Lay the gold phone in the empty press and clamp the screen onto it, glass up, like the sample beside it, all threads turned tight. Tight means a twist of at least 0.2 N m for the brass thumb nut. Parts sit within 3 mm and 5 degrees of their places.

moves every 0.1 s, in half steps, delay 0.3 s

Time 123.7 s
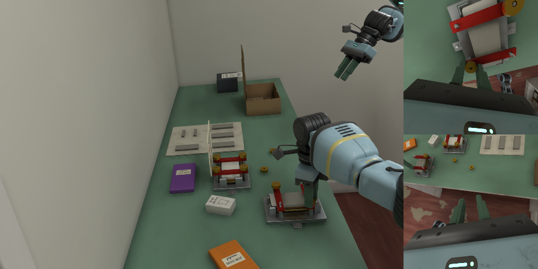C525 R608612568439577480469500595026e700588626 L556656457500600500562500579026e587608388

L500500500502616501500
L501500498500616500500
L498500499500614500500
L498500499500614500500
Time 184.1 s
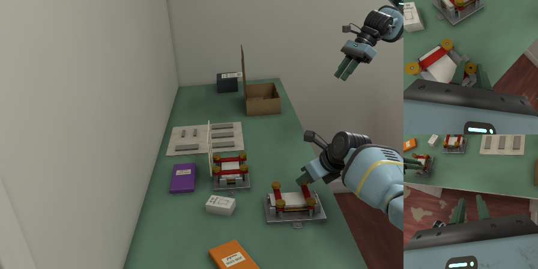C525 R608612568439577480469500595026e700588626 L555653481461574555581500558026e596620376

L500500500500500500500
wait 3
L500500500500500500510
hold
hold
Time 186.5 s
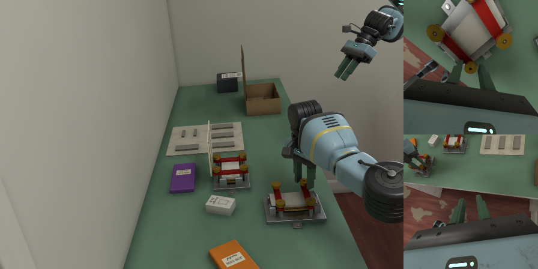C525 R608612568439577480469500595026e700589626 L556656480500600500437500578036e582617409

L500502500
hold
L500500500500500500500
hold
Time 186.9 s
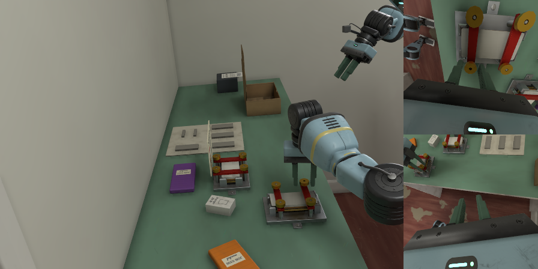C525 R608612568439577480469500595026e700588626 L556656479500600500401500515036e582618409

L500500500500504500484
L501498503500540500500e494462493
L499496502500588500500e492442488
L500496500500612500500e494442489
L500496500500616500500
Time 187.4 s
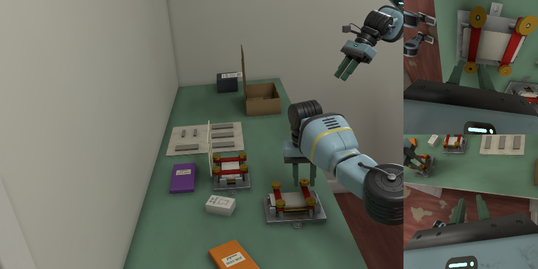C525 R608612568439577480469500595026e700588626 L556656479500600500401500514027e582618409

L500498500500616500500
L500498500502616501500
L499498502502616501500
L499498502502614501500
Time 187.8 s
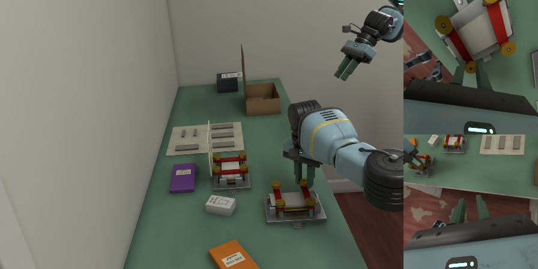C525 R608612569439577480469500595026e700589626 L556656480500600500436501577025e581608407

L499498502502616501500e500492500
L499498502502616501500
L499498502502616501500
L499498502502614501500
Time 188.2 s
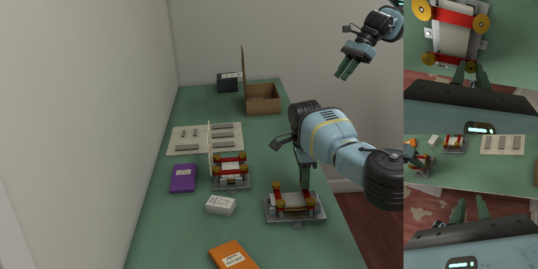C525 R608612568439577480469500595026e700589626 L556656479500600500516500599025e581608407

L499498502502614501500
L499498502502616501500
L499498502502616501500
L499498502502616501500
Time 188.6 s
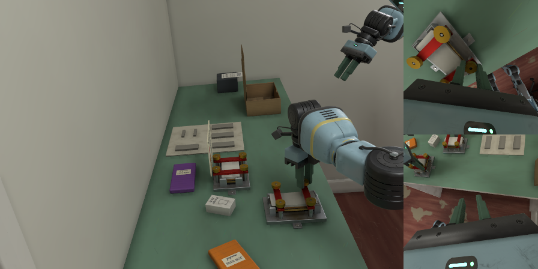C525 R608612568439577480469500595026e700588626 L556656479500600499585500552025e581607407

L501498503502616501500e499490497
L501498503500614500500
L501498503500614500500
L501498503502616501500
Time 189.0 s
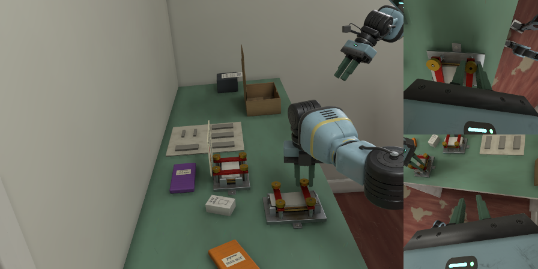C525 R608612568439577480469500595026e700588626 L556656479500600500595500470025e581607407

L501498503500616500500
L501498503500616500500
L501498503500616500500
L502498501500616500500
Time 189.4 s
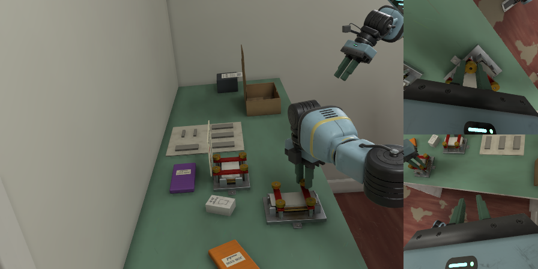C525 R608612568439577480469500595026e700589626 L556656479500600500540500408025e581606407

L502498501500612500510
L502498501500548500508e500492500
L500498500500456500500
L498500499500400500500
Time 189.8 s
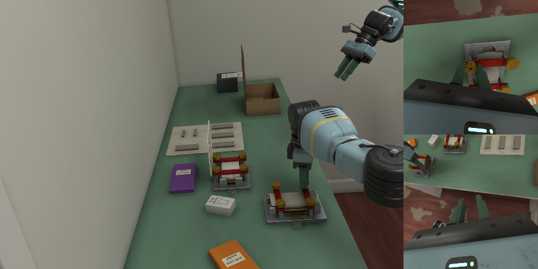C525 R608612568439577480469500595026e700589626 L556656479500600500457500410025e581606407

L500500500501386498500
L500500500500386500500
L501500498500384500500
L500500500500384500500e501498498
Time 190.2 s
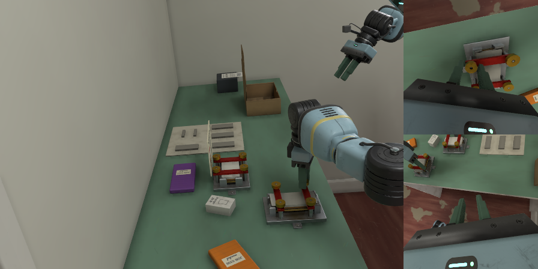C525 R608612568439577480469500595026e700588626 L556655480500600500468500405033e581605407

L500500500501384498500
L500500500501384498500
L501502498500384500500
L500500500500384500500
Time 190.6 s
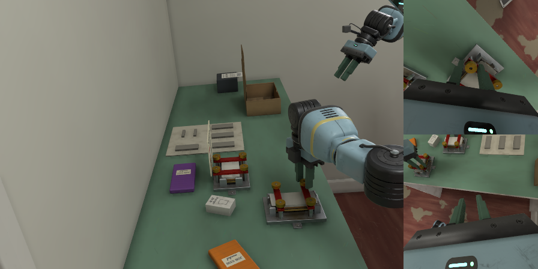C525 R608612568439577480469500595026e700588626 L556655480500600500550500414033e581606407

L500500500500384500500e499498502
L500500500500386500500
L500500500500386500500
L500500500501386498500
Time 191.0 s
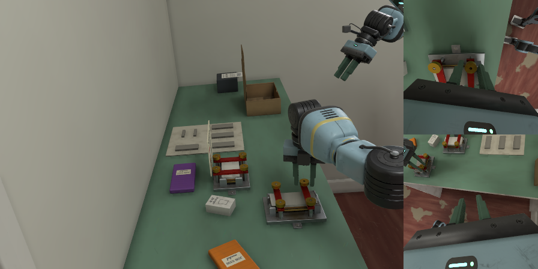C525 R608612568439577480469500595026e700588626 L556655479500600500598500482033e581607407

L500500500500384500500
L500500500500384500500e499498502
L500500500500386500500
L500500500500384500500
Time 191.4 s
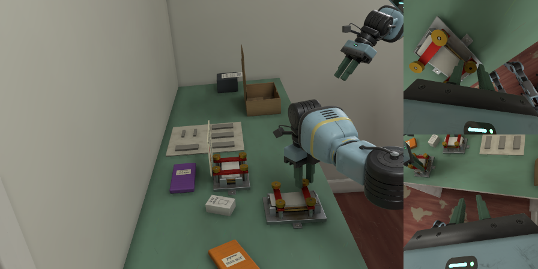C525 R608612568439577480469500595026e700588626 L556655480500600500578500562033e581607407

L500500500501384498500
L499500502501386498500
L500500500498386499500
L500500500498386499500e499498502
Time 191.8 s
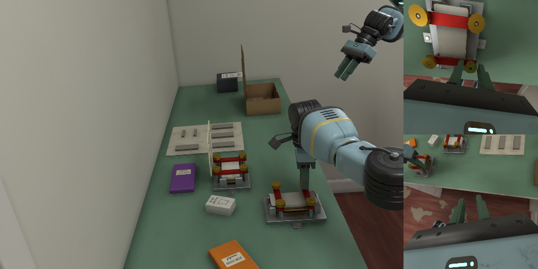C525 R608612568439577480469500595026e700588626 L556655479500600500504500600033e581607407

L500500500500384500500
L500500500500384500500
L500500500500436500488
L500500500500528500500
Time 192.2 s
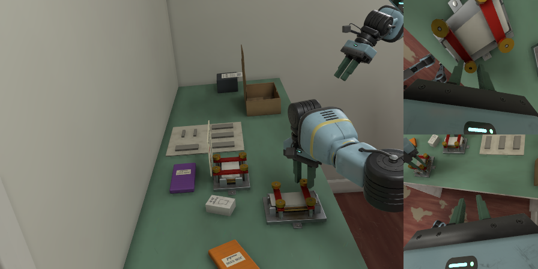C525 R608612568439577480469500595026e700588626 L556655480500600500427500569033e581608407

L500500500500592500500
L500500500500612500500
L500500500500614500500
L500500500500616500500
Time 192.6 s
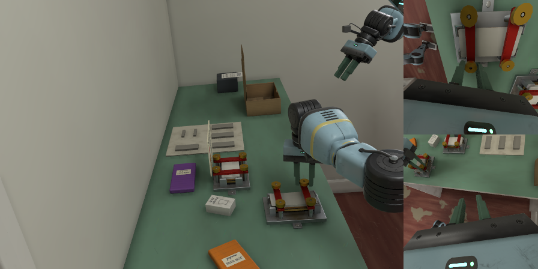C525 R608612568439577480469500595026e700588626 L556655480500600500407500537026e581609407

L499500502500616500500e499492502
L499500502500614500500
L499500502500614500500
L499500502502616501500
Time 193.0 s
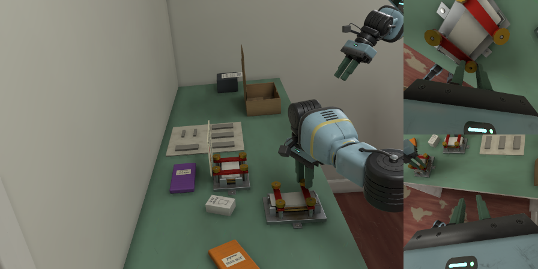C525 R608612568439577480469500595026e700588626 L556655479500600500466500594026e581608407

L499500502502616501500
L499500502502616501500
L499500502500616500500e499494502
L499500502500614500500
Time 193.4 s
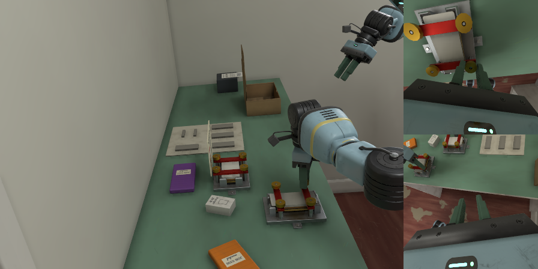C525 R608612568439577480469500595026e700588626 L556655479500600500558500582026e581607407

L499500502502614501500
L499500502502614501500
L499500502502616501500
L501500503500616500500
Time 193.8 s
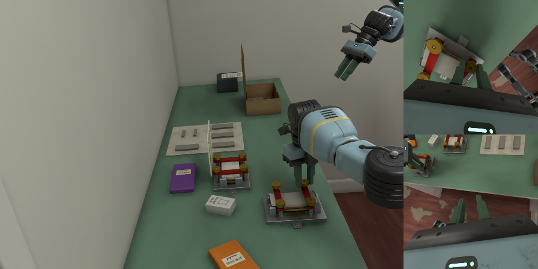C525 R608612568439577480469500595026e700588626 L556655479500600499598500521026e581607407

L501500503500616500500e499494502
L501500503500614500500
L501500503502616501500
L501500503502616501500
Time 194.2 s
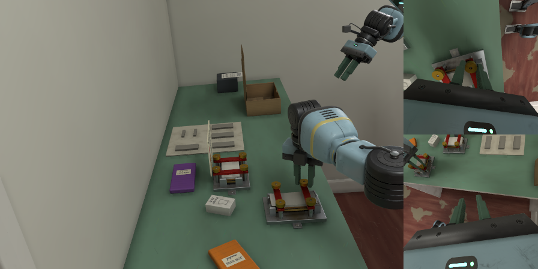C525 R608612568439577480469500595026e700588626 L556655479500600500580500440026e581606407

L501500503500614500500
L502500501500614500500
L502500501500614500500
L502500501500600500500e499494502
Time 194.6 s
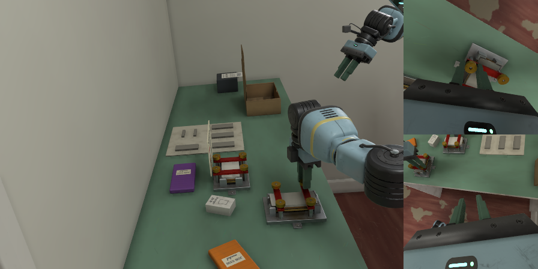C525 R608612568439577480469500595026e700588626 L556655479500600500496500400026e581606407

L502500501500554500500
L500500500500516500500
hold
hold
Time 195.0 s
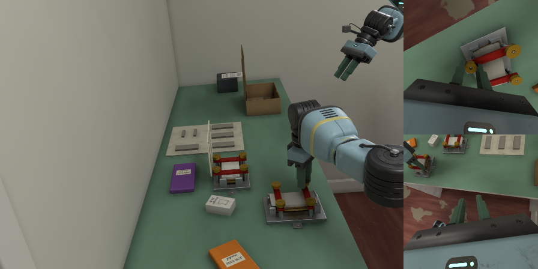C525 R608612568439577480469500595026e700588626 L556656479500600500429500430026e581605407

L500500500500452500510
L500500500500404500506
L502500501500386500500
L502500501501384498500e499500502
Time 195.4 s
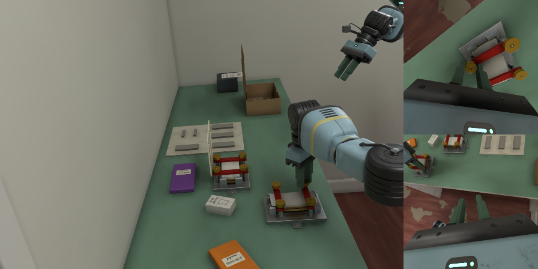C525 R608612568439577480469500595026e700588626 L556656479500600500427500431026e581605407

L500500500501384498500
L498500499500386500500
L500500500500386500500
L500500500500384500500e499500502
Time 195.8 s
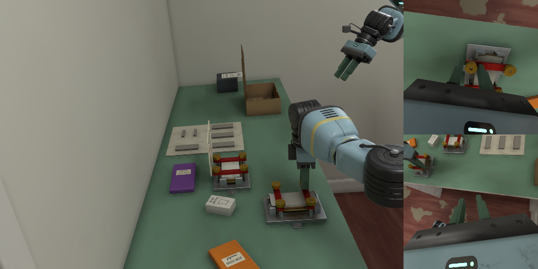C525 R608612568439577480469500595026e700588626 L556655480500600500507500400032e581606407

L500500500500384500500
L500500500500386500500
L500500500501386498500
L500500500501384498500e500498500
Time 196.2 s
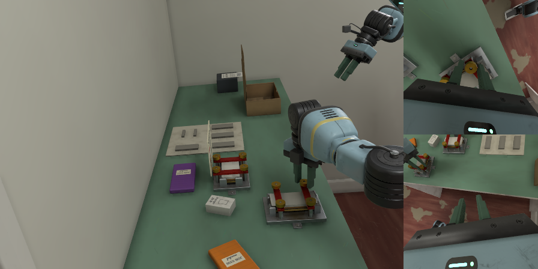C525 R608612568439577480469500595026e700588626 L556655480500600500573500431032e581606407

L500500500500384500500
L500500500500386500500
L500500500500386500500
L500500500500384500500
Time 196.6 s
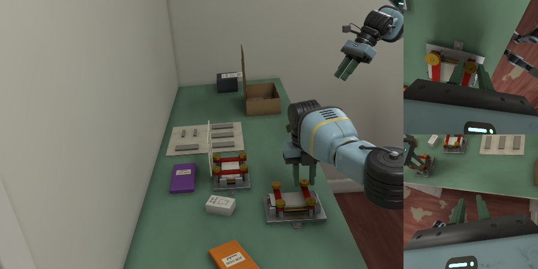C525 R608612568439577480469500595026e700588626 L556656480500600500600500510032e581607407

L500500500500384500500
L500500500500386500500e499500502
L500500500501386498500
L500500500501386498500
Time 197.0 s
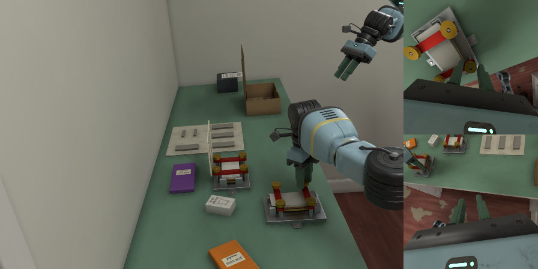C525 R608612568439577480469500595026e700588626 L556655480500600500558500582032e581607407

L500500500498384499500
L500500500498384499500e499498502
L500500500500386500500
L500500500500384500500
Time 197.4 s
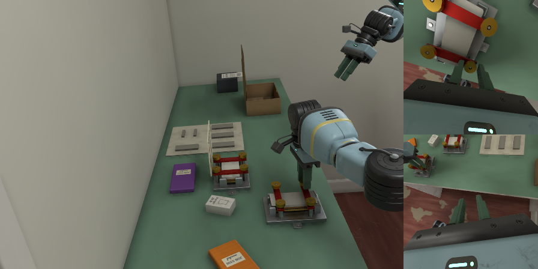C525 R608612568439577480469500595026e700588626 L556655480500600500466500594032e581608407

L500500500500390500488
L500500500500462500500
L500500500500552500500
L500500500500602500500
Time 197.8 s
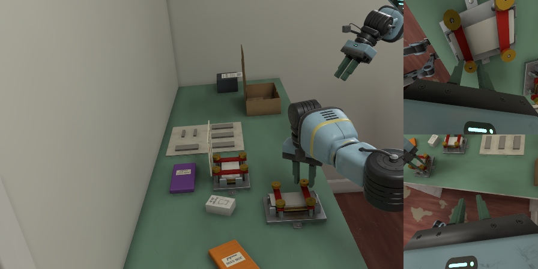C525 R608612568439577480469500595026e700589626 L556655480500600500411500546032e581608407

L500500500500616500500
L500500500500616500500e499492502
L499500502500614500500
L499500502500616500500
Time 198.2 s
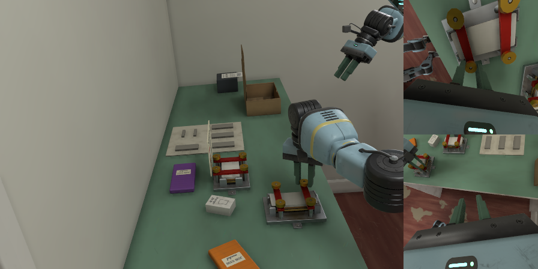C525 R608612568439577480469500595026e700589626 L556655479500600500420500559025e581609407

L499500502500616500500
L499500502500616500500
L499500502500616500500
L499500502502616501500e500490496
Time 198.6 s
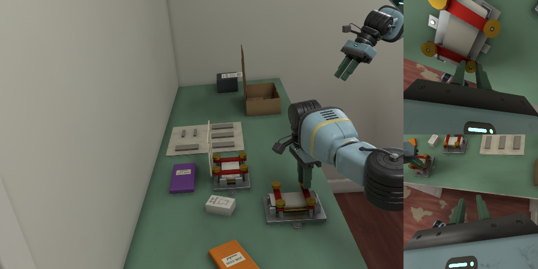C525 R608612568439577480469500595026e700588626 L556655479500600500492500600025e581608407

L499500502502616501500
L499500502500616500500
L499500502500614500500
L499500502502614501500
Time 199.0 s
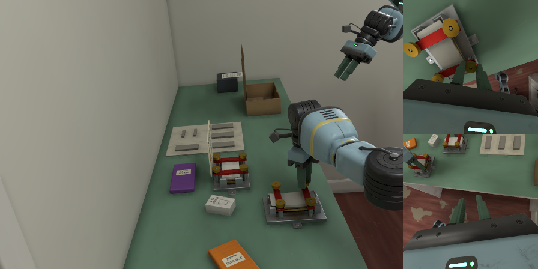C525 R608612568439577480469500595026e700589626 L556656479500600500570500571025e581607407

L499500502502614501500
L499500502502616501500
L501500503500616500500
L501500503500616500500
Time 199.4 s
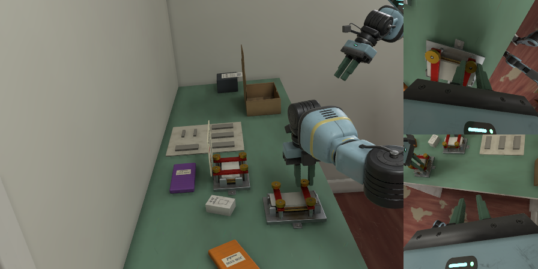C525 R608612568439577480469500595026e700589626 L556656479500600500600500493025e581606407

L501500503502616501500e500492500
L501500503502614501500
L501500503500616500500
L501500503500616500500
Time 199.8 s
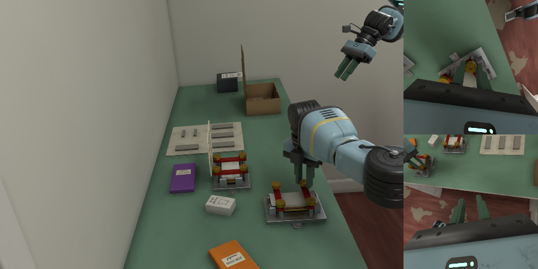C525 R608612568439577480469500595026e700589626 L556656479500600499560500420025e581606407

L501500503500616500500
L502500501500614500510
L502500501500556500508
L500500500500464500500
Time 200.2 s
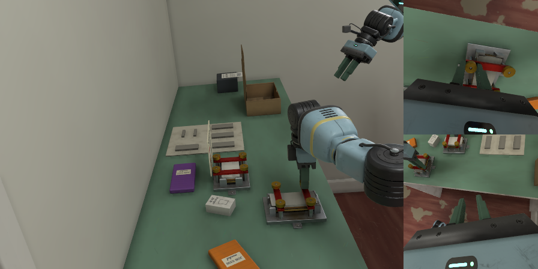C525 R608612568439577480469500595026e700588626 L556656479500600500479500402025e581605407

L498500499500404500500
L498500499500386500500e500498500
L500500500500384500500
L500500500500384500500
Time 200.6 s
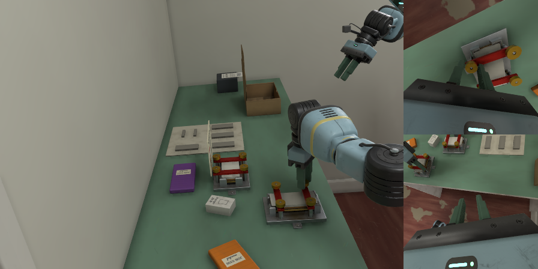C525 R608612569439577480469500595026e700588627 L556656480500600500448500415033e581605407

L500502500500386500500
L500500500500386500500e500500500
L500500500500384500500
L500500500500384500500
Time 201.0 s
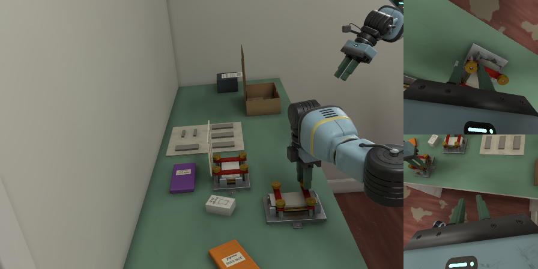C525 R608612568439577480469500595026e700588626 L556656480500600500530500404033e581606407

L502500501501384498500
L500500500500384500500e500500500
L500500500500384500500
L500500500500386500500
